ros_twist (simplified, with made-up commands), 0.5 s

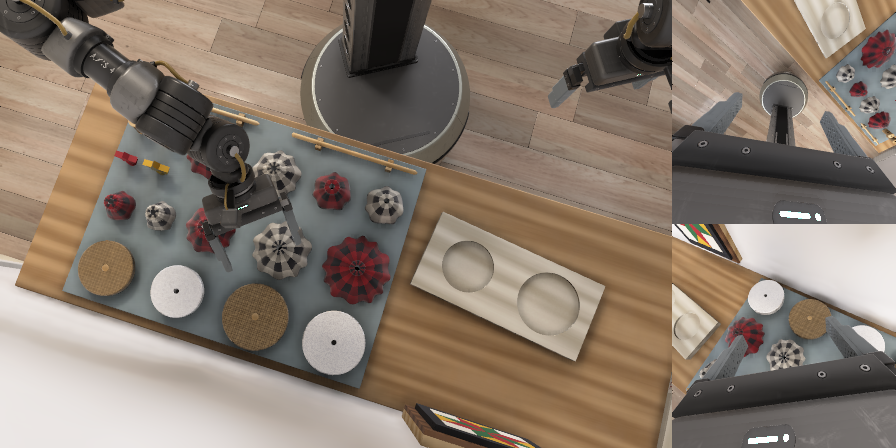R 533 -418 218, 69 8 -72, 16 -99 4, 110. L 447 100 409, 0 0 -100, 0 -100 0, 110. Base. Camera 667 -325 1182, -15 4 -99, 23 97 0

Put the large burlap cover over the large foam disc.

right_twist: {linear: {x: 0.010, y: 0.013, z: 0.000}, angular: {x: -0.14, y: -0.03, z: 0.13}}
right_gripper: {position: 0.110}
left_twist: {linear: {x: 0.000, y: 0.000, z: 0.000}, angular: {x: 0.00, y: 0.00, z: 0.00}}
left_gripper: {position: 0.110}
cmd_vel: {linear: {x: 0.000, y: 0.000}, angular: {z: 0.000}}
